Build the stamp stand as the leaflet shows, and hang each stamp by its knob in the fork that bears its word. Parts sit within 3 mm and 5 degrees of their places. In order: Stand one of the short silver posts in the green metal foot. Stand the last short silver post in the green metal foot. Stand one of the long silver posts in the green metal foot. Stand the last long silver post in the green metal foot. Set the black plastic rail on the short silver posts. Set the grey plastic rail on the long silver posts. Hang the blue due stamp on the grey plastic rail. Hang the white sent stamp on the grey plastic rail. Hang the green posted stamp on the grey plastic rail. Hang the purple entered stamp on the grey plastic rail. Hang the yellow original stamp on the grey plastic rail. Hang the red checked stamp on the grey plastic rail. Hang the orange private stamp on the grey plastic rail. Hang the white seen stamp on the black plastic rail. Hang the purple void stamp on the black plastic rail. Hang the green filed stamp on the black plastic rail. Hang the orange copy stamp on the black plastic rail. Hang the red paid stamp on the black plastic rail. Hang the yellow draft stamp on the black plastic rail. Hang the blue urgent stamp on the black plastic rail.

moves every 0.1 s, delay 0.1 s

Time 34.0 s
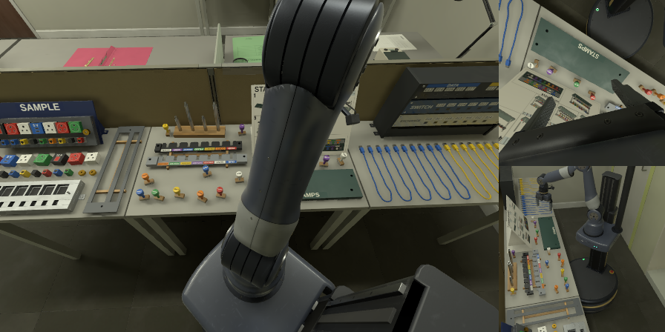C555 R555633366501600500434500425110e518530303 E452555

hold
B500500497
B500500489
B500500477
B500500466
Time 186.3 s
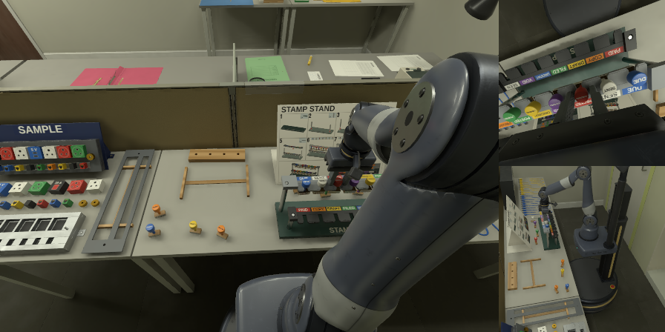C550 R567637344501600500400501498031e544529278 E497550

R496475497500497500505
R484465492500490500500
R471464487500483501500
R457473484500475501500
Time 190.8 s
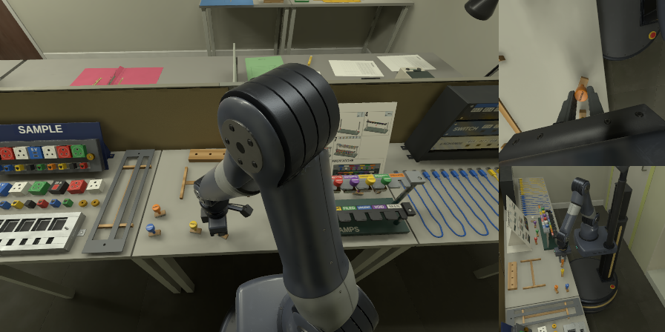C550 R479670323500600500513500401022e508538291 E497550

R513478500500506500500
R526470500500514500500
R538466501500521500500
R545465501500525500500
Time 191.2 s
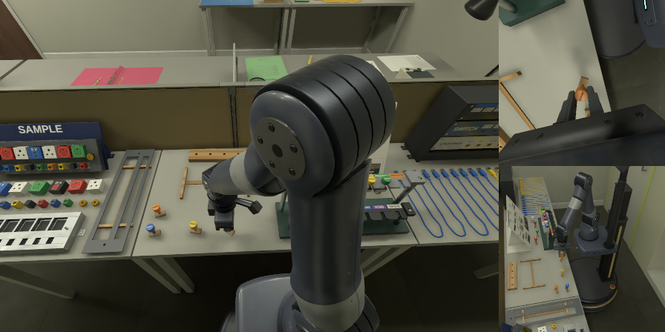C550 R487660323500600501498501400022e516534285 E497550

R548465500500527500500
R551467500500529499500
R554470499500530499500
R554473499500530499500
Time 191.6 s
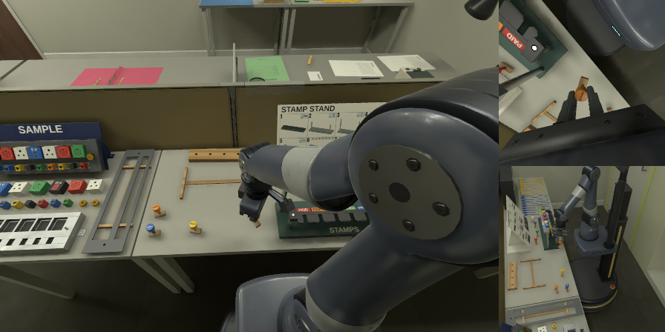C550 R509645323499600501457500410022e533528269 E497550

R555475499500531499500
R557479498499532499500
R559482498499533499500
R559486498500533499500
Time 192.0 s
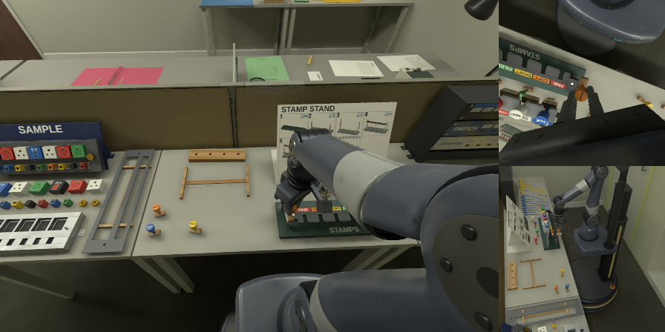C550 R533635322499600501420500440022e538527254 E497550

R560489498500534499500
R561492500500534499500
R562494503499534499500
R562496506499534499500
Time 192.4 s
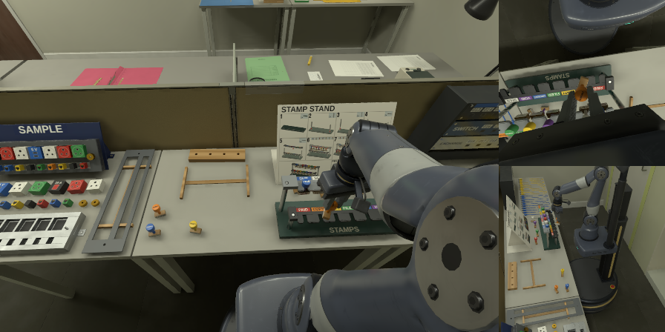C550 R563630321499600501400499494022e535527254 E497550

R560499509500532498500
R560501511500532499500
R561503514500532499500
R560505516499531499500
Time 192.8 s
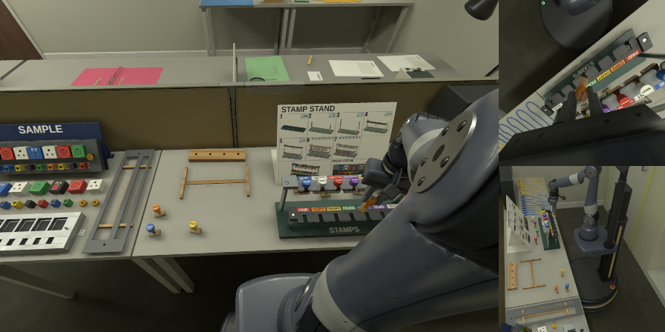C550 R586630325500600501407499537022e541527264 E497550

R557506518500529499500
R554508519500527499500
R547508517500524499500
R533506515500517499500
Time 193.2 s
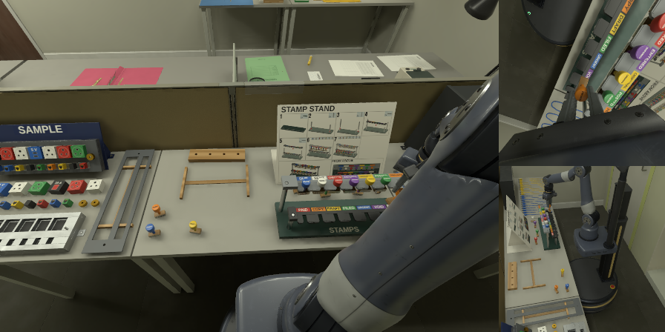C550 R609632332500600500430500572022e555531278 E497550

R518503513500509499500
R507501507
hold
R500500500501500500500
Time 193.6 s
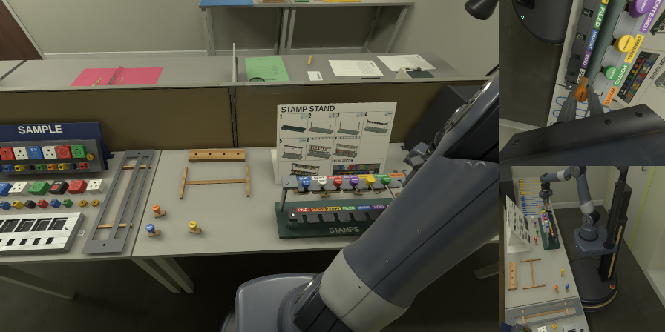C550 R617634336501600500440501580022e562534284 E497550

hold
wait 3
R499500499
R498499499
hold
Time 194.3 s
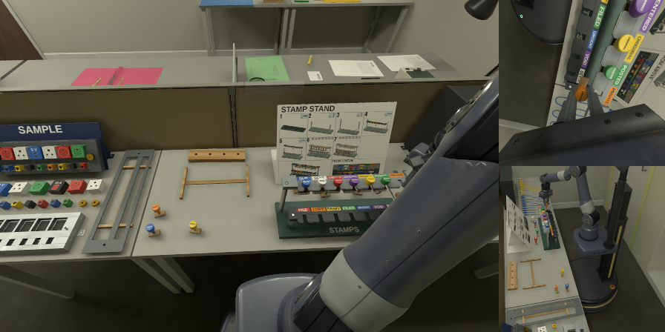C550 R617634336501600500440500580022e562534284 E497550

hold
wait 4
R500501507
R499501516
R499501520
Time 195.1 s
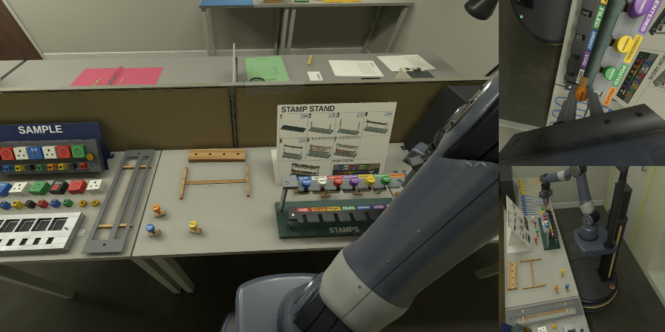C550 R616634338501600500440500580022e563535286 E497550

R499502519
R499504513
R499505506
R500503501
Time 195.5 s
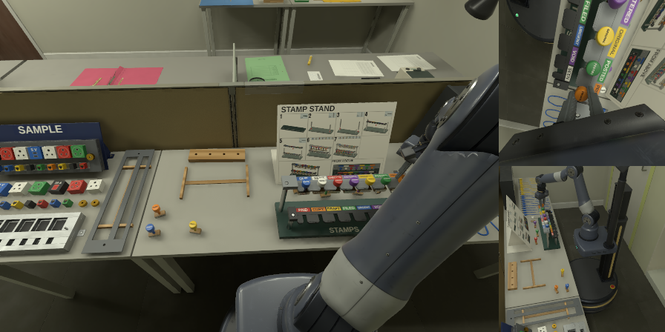C550 R616635344501600500440500580022e564537289 E497550

R500501499
hold
hold
R500500500500500500510
R500500500500500500509
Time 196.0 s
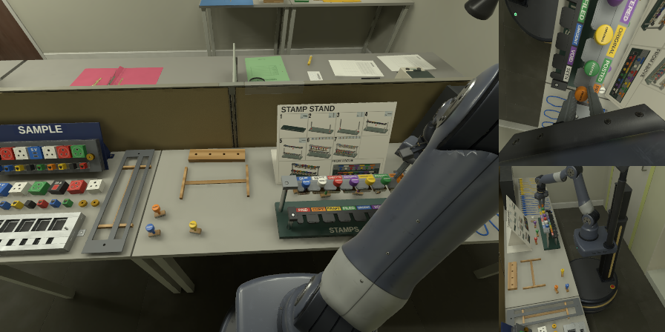C550 R616636345501600500440500580022e565537290 E497550

hold
hold
hold
hold
R500489502500499500500
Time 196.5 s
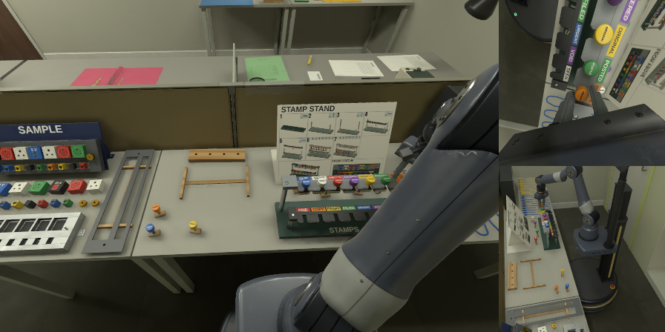C550 R616636345501600500440500580031e565537290 E497550

R502479507499497501505
R507480519497490503500
R511488533495483506500
R512505543492477507500
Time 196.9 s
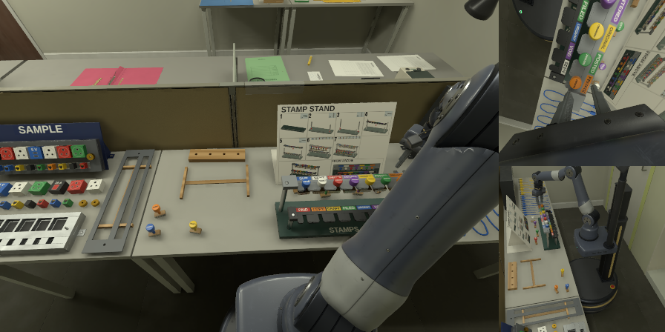C550 R619629353497600496429500570036e569541296 E497550

R512524545490472507500
R510541535489471507500
R507550521489471506500
R503553504490475504500
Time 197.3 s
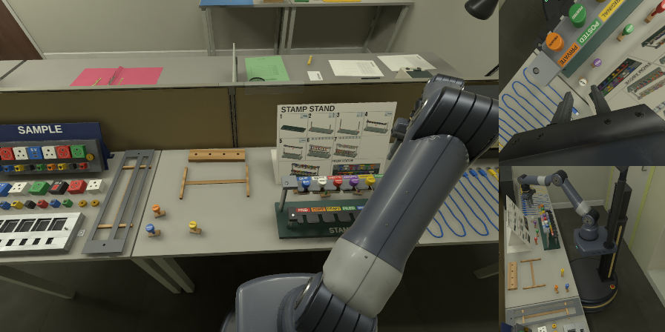C550 R623642368491597479408500539036e578557313 E497550

R500550491492480502500
R499537489495487501500
R499523493498494500500
R500511497
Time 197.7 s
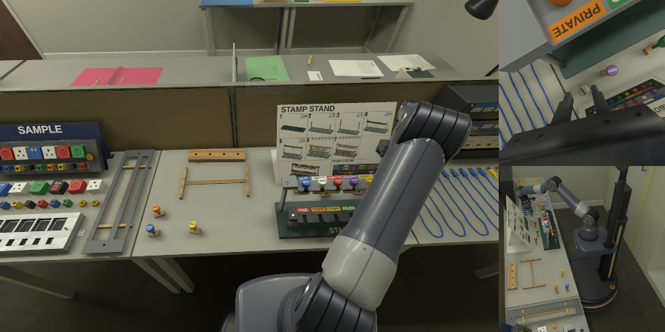C550 R623662365495594466401500513036e581570323 E497550

hold
hold
hold
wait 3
R500499498
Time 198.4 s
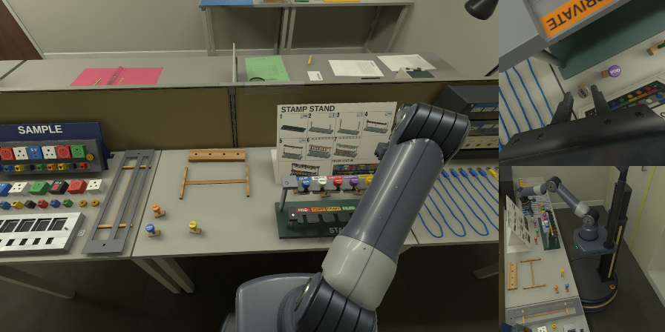C550 R624663365496594466401500513036e582571323 E497550

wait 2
R499499500
R499500500
R500507498
R500514497
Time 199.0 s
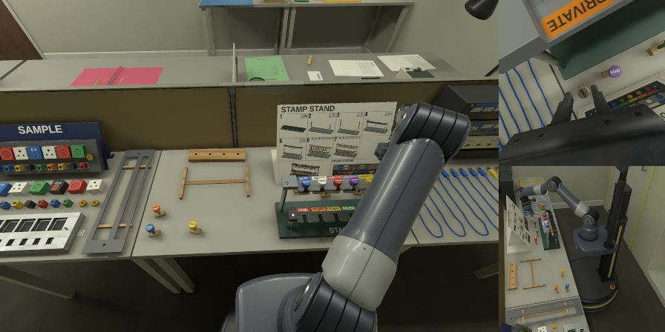C550 R623663365496594467401500513036e581570323 E497550

R500515498
R499513499
R499507499
hold
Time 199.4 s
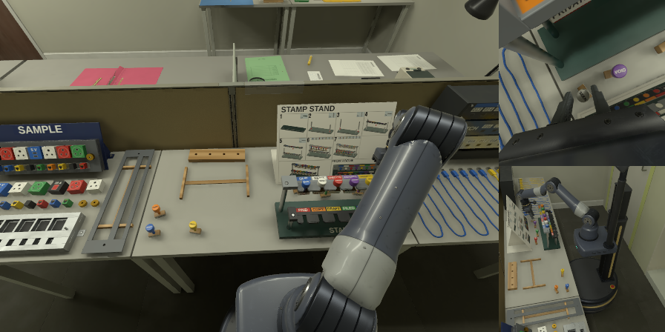C550 R624669365496594467401500513036e583573324 E497550

R500499499
R500499499500500500464
hold
hold
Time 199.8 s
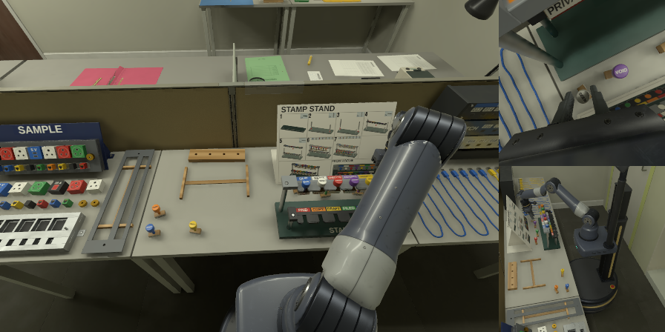C550 R624670365496594466401500513025e583573324 E497550

hold
hold
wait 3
R498487501500503500500
R497472504500507500500
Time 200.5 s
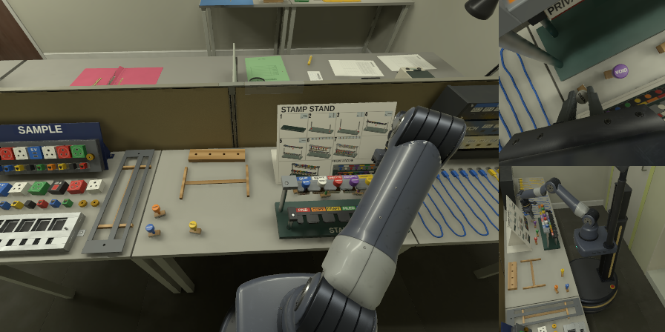C550 R624670365496594466401500513022e583573324 E497550

R494457507500515500500
R491447509500523500500
R490441505500528500500
R489439500500531500500
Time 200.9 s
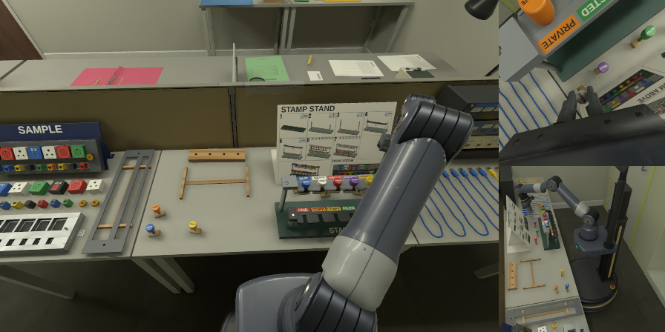C550 R621653368489594468406500534022e581568322 E497550

R489441490500533500500
R490445480500534500500
R492450467500536500500
R493458458500535501500
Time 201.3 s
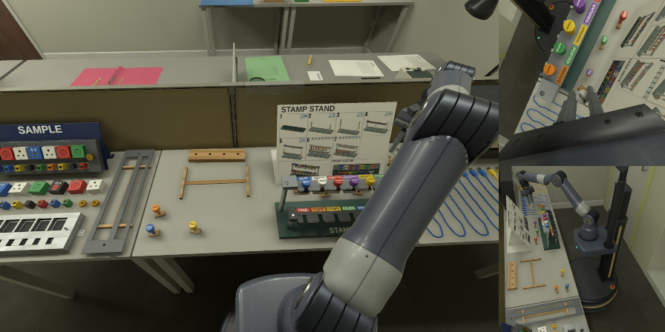C550 R617627364476594478434500575022e579557312 E497550

R495469450500533501500
R497479445500532500500
R497493444500530500500
R498508444499530500500
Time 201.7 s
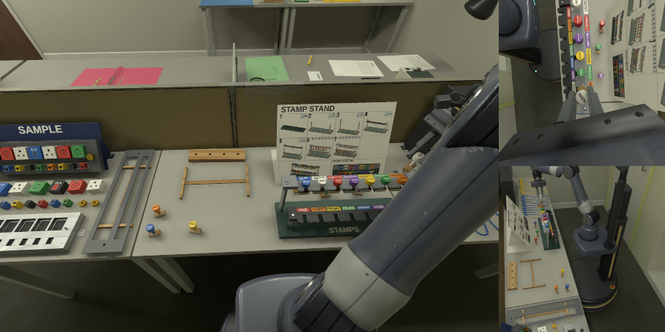C550 R614613343468594494480499598022e572540291 E497550

R500527453499526500500
R501542464500520500500
R501552475500514500500
R502556484499509500500
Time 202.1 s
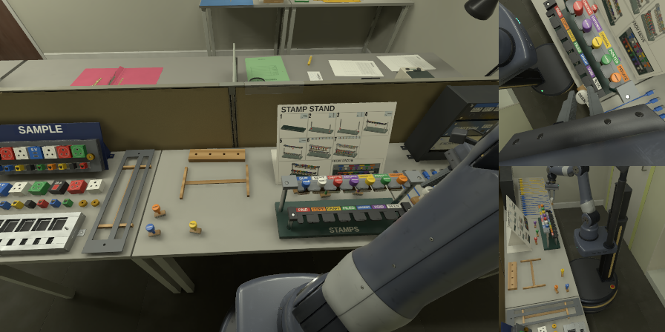C550 R614624323467594507520499598022e567534278 E497550

R502555491499505500500
R502548496500503499500
R501534501
R500518504
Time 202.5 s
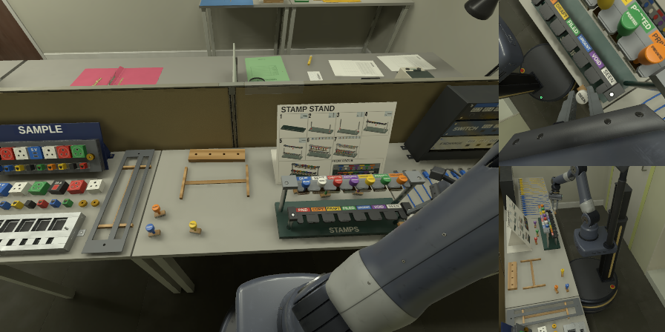C550 R615647318468594510530500595022e576538281 E497550

R500507504
hold
hold
hold
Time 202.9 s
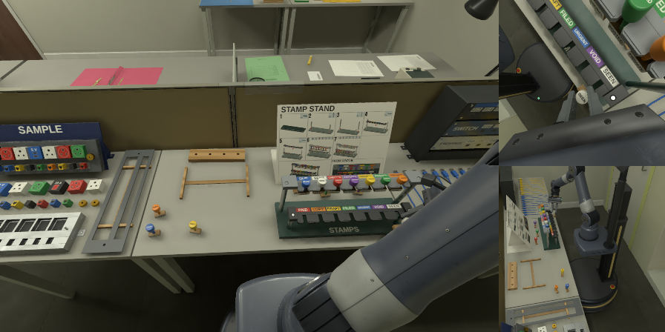C550 R615652319468594510530500595022e578540283 E497550

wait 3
R499500508
R499501516
R499502520
R499502520
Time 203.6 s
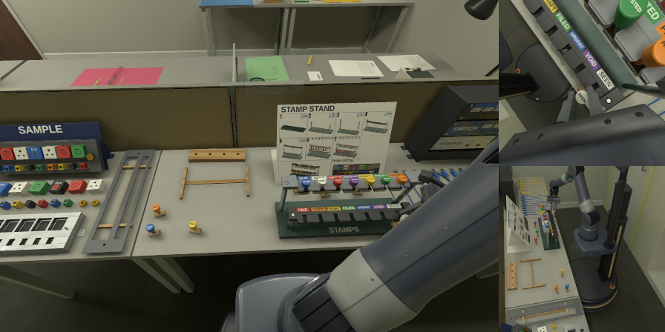C550 R615652323469594510530500596022e578541284 E497550

R499503514
R499505506
hold
R500501500
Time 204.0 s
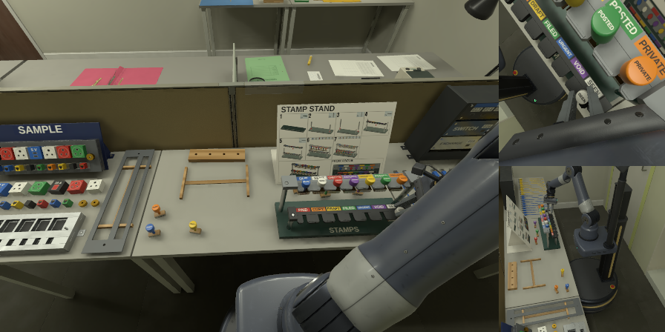C550 R615654329468594510530500595022e580543288 E497550

hold
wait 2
R500500499500500500510
R500500499500500500509
hold
